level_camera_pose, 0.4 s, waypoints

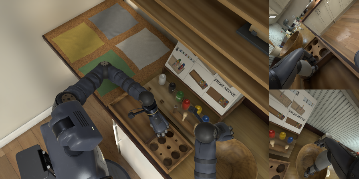R 330 1054 386, 0 100 0, 90 0 44, 96, tips 15 -12 123, 21 106 124, 4 106 125, -13 107 122, -28 104 102. L 116 1274 481, 8 100 -2, -55 6 84, 0, tips 15 -39 124, 22 -54 125, 4 -53 125, -12 -51 121, -27 -50 109. Base. Camera 1332, 0 87 50, 100 0 0
R583763347500600500590500544096t500500500i500500500m500500500r500500500l500500500 L529818370508600498445506584000t500500500i500500500m500500500r500500500l500500500 B500500500

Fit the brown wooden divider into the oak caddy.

R583763346 L529820370508600498445506583000t501471486i498520490m500507496r501507497
